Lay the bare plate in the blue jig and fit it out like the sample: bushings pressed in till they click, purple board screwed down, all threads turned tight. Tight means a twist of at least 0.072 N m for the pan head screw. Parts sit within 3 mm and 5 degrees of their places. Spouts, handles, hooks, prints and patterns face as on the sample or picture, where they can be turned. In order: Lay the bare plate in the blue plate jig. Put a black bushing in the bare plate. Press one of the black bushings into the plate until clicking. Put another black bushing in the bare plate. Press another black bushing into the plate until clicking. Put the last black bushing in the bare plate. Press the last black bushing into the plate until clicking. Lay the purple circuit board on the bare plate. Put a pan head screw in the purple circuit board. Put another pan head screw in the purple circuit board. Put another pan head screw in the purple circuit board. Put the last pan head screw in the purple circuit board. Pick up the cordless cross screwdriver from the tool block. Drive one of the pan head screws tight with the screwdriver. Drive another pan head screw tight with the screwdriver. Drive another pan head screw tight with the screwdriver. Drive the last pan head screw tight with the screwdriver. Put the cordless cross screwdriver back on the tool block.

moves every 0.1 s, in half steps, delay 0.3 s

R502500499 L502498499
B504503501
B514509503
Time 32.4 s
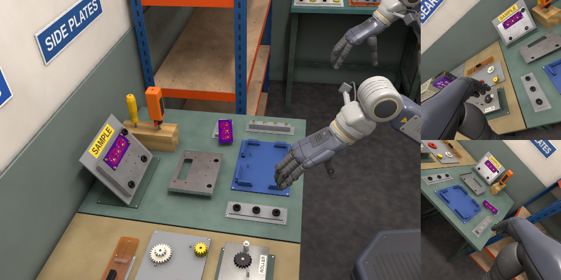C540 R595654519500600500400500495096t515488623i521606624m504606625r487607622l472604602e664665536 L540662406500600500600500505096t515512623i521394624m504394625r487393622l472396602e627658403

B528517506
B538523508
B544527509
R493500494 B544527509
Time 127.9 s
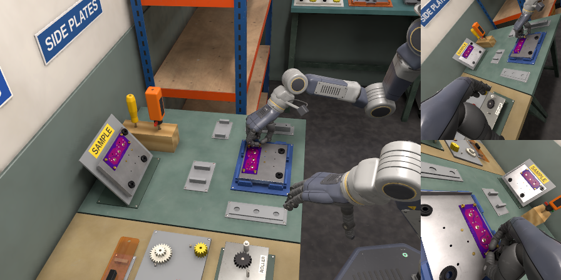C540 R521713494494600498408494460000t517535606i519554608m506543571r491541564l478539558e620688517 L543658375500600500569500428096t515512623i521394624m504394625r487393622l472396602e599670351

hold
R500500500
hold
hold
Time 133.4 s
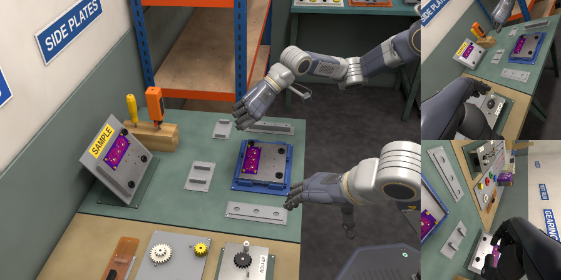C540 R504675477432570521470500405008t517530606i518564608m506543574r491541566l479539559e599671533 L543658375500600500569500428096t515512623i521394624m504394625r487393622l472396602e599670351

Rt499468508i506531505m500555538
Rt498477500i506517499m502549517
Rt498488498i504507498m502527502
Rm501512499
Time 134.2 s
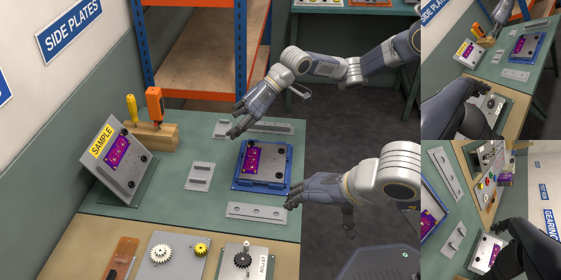C540 R504675477432570521470500405096t515488623i524605625m506606625r491541566l479539559e599671533 L543658375500600500569500428096t515512623i521394624m504394625r487393622l472396602e599670351

B525499530
B530499536
R495504498 B527500531
B515500517
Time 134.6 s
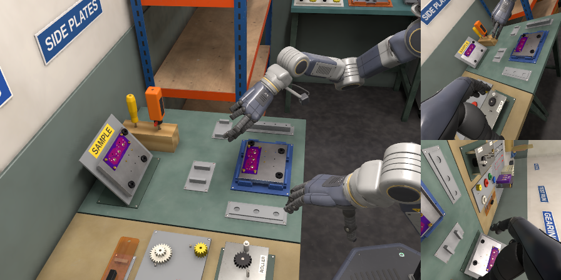C540 R500675472431570519473499404096t515488623i524605625m506606625r491541566l479539559e595671532 L542657371499600500571500430096t515512623i521394624m504394625r487393622l472396602e598670350

hold
hold
R512492504499498503500
hold
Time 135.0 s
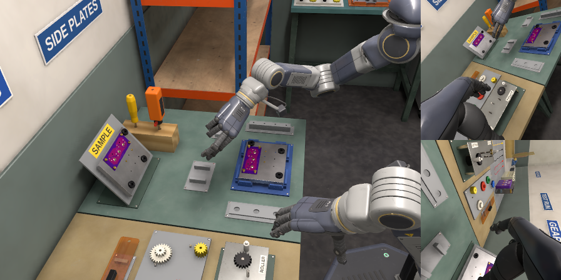C540 R487676459430570514480500402096t515488623i524605625m506606625r491541566l479539559e577672526 L536658361500600501576500435096t515512623i521394624m504394625r487393622l472396602e596670344

hold
hold
hold
hold
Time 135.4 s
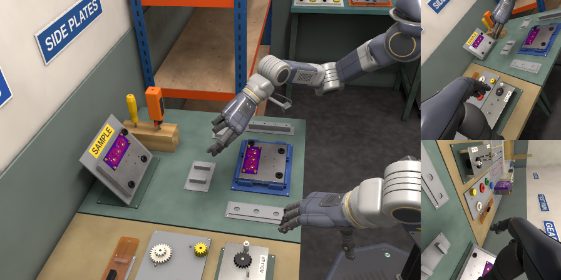C540 R489675460429570513481499402096t515488623i524605625m506606625r491541566l479539559e578671526 L538657362500600500576500435096t515512623i521394624m504394625r487393622l472396602e596670344

R505498502
hold
R500500500
hold
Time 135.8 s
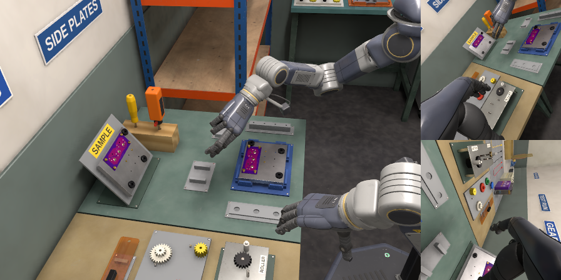C540 R489675459429570513481500402096t515488623i524605625m506606625r491541566l479539559e577672526 L538657362500600500576500435096t515512623i521394624m504394625r487393622l472396602e596670344

hold
hold
hold
hold
hold
